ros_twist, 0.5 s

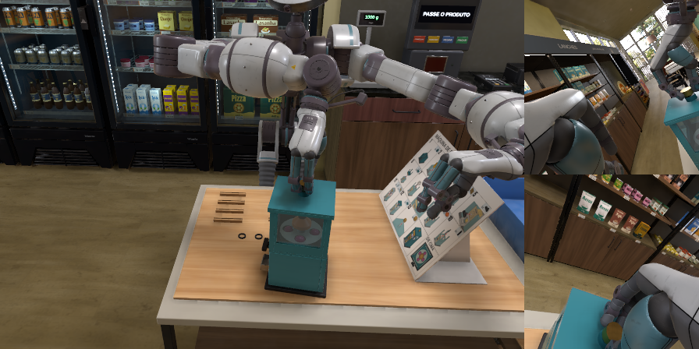R 835 2 297, 1 0 -100, 90 -44 0, 17, tips 12 39 152, 35 73 154, 10 79 154. L 974 236 331, 19 -53 -83, -28 78 -56, 2, tips 22 -42 154, 24 -75 155, 9 -54 93. Base. Camera 1608 -92 764, -87 -1 -50, -2 100 1

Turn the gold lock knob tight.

right_twist: {linear: {x: 0.000, y: 0.000, z: 0.000}, angular: {x: 0.00, y: 0.00, z: 0.00}}
right_gripper: {position: 0.021}
right_thumb: {thumb_x: -0.021, thumb_y: -0.043, thumb_z: 0.012}
right_index: {index_x: 0.004, index_y: 0.022, index_z: 0.006}
right_middle: {middle_x: 0.003, middle_y: 0.025, middle_z: 0.008}
left_twist: {linear: {x: 0.000, y: 0.000, z: 0.000}, angular: {x: 0.00, y: 0.00, z: 0.00}}
left_gripper: {position: 0.003}
left_thumb: {thumb_x: 0.000, thumb_y: 0.000, thumb_z: 0.000}
left_index: {index_x: 0.000, index_y: 0.000, index_z: 0.000}
left_middle: {middle_x: 0.000, middle_y: 0.000, middle_z: 0.000}
cmd_vel: {linear: {x: 0.000, y: 0.000}, angular: {z: 0.000}}
